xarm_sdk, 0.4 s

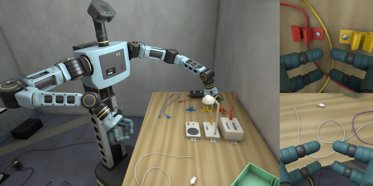R 473 -291 171, 65 17 -74, 26 -97 0, 16, tips 19 -16 109, 19 16 109, -19 16 109, -19 -16 109. L 602 375 26, 21 11 -97, -86 -45 -24, 9, tips 19 13 108, 19 -12 108, -19 -12 108, -19 12 108. Base. Camera 860 -629 617, -60 67 -43, 77 62 -11
right.set_servo_cartesian([472.6, -291.3, 170.7, 180.0, -42.0, 14.8])
right.set_gripper_position(120)
right.move_thumb(18.6, -15.8, 109.3)
right.move_index(18.6, 16.1, 109.2)
right.move_middle(-18.6, 15.8, 108.9)
right.move_ring(-18.6, -15.9, 108.8)
left.set_servo_cartesian([601.9, 375.4, 25.6, -166.2, -0.3, -62.2])
left.set_gripper_position(65)
left.move_thumb(18.6, 12.6, 108.2)
left.move_index(18.6, -12.2, 107.7)
left.move_middle(-18.6, -12.1, 107.7)
left.move_ring(-18.6, 12.0, 107.6)
base.move(0.0, 0.0, 0.0)

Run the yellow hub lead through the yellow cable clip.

right.move_thumb(18.6, -15.7, 109.8)
right.move_index(18.6, 16.3, 109.3)
right.move_middle(-18.6, 15.6, 109.4)
right.move_ring(-18.6, -16.0, 109.6)
left.set_servo_cartesian([596.6, 382.2, 24.4, -166.7, -0.1, -62.2])
left.set_gripper_position(78)
left.move_thumb(18.6, 13.2, 108.9)
left.move_index(18.6, -13.0, 108.6)
left.move_middle(-18.6, -12.9, 108.6)
left.move_ring(-18.6, 12.8, 108.6)
